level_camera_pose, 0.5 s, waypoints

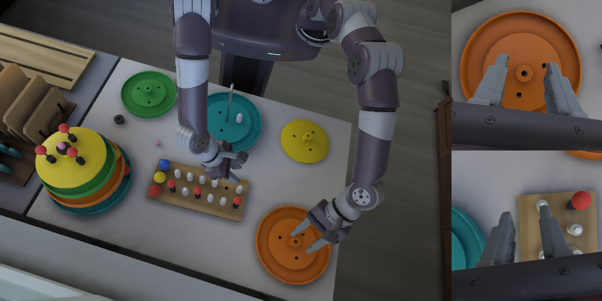R 87 778 300, 53 85 -4, -12 2 -99, 32. L 269 776 115, -39 86 -33, -64 0 76, 46. Base. Camera 887, 7 90 43, 100 -8 0
R522694325553585496488502401032 L567694279461586467436500576046 B500500500

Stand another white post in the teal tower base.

R527702318556582487476501403032
